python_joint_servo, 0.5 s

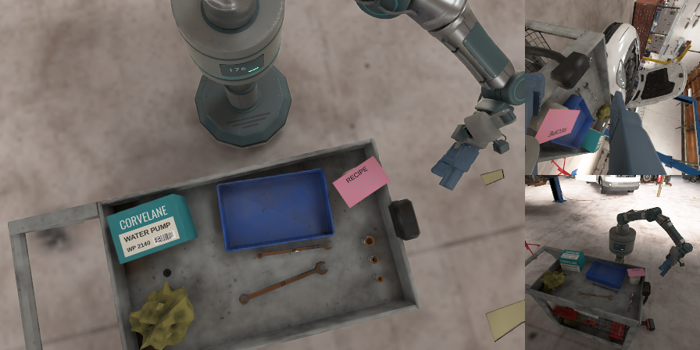R joints -49 61 57 107 -81 30, 682 399 1147, 72 -62 -32, 20 -26 94, 90. Torso joints 279. Camera 648 -55 1953, -11 3 -99, 24 97 0
arm.servo_j([-0.862, 1.060, 0.995, 1.863, -1.421, 0.531])
arm.gripper.move(0.090)
torso.move(0.279)

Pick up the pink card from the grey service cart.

arm.servo_j([-0.877, 1.242, 0.735, 2.093, -1.778, 0.582])
